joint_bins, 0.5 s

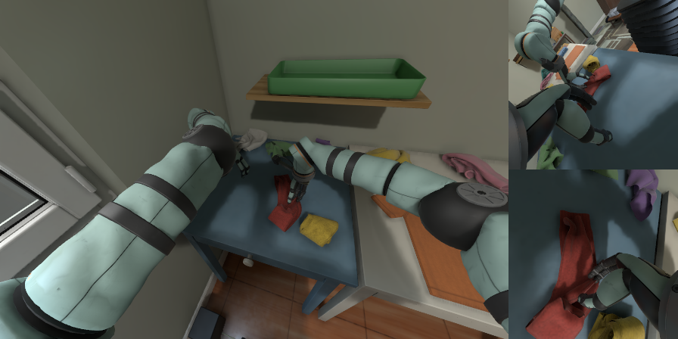R joints 101 19 -86 55 -118 91 -122, 590 37 773, -47 24 -85, 75 -39 -53, 32, tips 13 18 104, 18 61 105, 3 63 105. L joints 115 9 131 61 49 129 -8, 610 249 842, 0 0 -100, 15 99 0, 52, tips 13 -7 105, 18 -72 106, 3 -72 105. Torso joints 146. Base. Head 17 29. Camera 219 28 1260, 68 26 -68, 29 -96 -8

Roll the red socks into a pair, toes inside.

125 125 130 122 133 129 121 51 128 136 127 128 122 128 128 124 128 128 128 128 128 128 128 128 166 128 128 128 128 128 128 128 128 128 128 128 128 128 128 128
